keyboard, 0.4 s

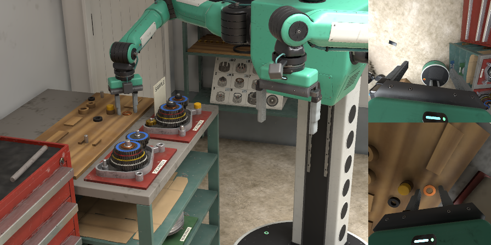R -224 811 1971, -1 100 1, 95 1 31, 47. L 202 530 1197, 0 100 0, -81 0 58, 110. Base. Camera 836, -1 40 92, 100 3 0

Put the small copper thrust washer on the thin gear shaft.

R> f2 s1
